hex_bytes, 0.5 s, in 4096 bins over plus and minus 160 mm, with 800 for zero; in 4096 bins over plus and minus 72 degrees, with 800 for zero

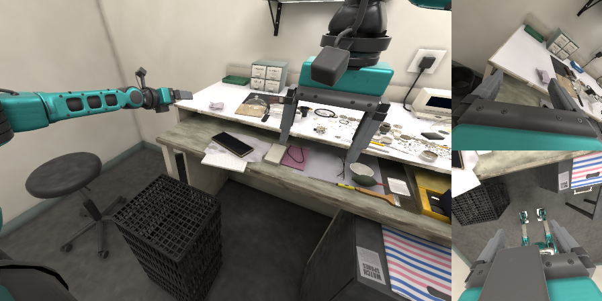R 150 169 251, 0 100 0, 88 0 -48, 94. L -178 258 684, 48 32 82, 86 -37 -36, 94. Camera 1218, 0 59 81, 100 0 0

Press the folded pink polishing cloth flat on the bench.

done
